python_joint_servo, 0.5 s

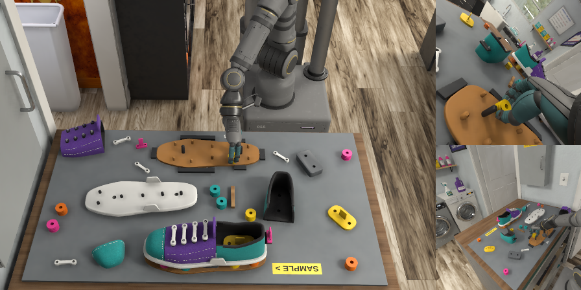R joints 36 -6 2 133 62 26 -85, 421 -140 897, 14 -2 -99, 99 1 14, 20, tips 13 22 104, 18 54 105, 3 55 105. Torso joints 441. Base. Camera 1361 -174 1997, -67 -1 -75, -2 100 1
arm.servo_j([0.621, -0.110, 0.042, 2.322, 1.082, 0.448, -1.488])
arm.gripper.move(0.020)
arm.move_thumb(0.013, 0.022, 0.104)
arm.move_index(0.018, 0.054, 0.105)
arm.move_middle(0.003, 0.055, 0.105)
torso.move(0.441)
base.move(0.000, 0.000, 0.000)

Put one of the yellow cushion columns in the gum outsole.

arm.servo_j([0.620, -0.108, 0.041, 2.322, 1.086, 0.447, -1.493])
arm.gripper.move(0.034)
arm.move_thumb(0.013, 0.014, 0.105)
arm.move_index(0.018, 0.062, 0.105)
arm.move_middle(0.003, 0.063, 0.105)
